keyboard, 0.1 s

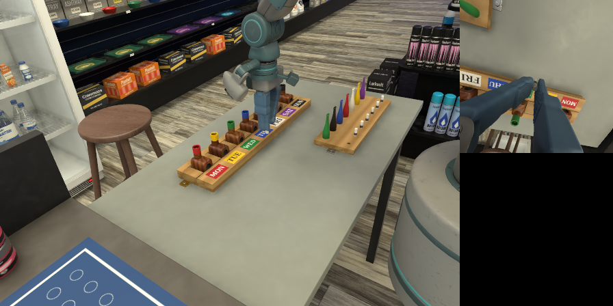R 59 439 794, -1 100 -2, -60 -2 -80, 7. Base. Camera 559, -4 55 84, 100 8 0

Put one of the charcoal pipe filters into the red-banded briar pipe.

> a24 r3 s4 x7
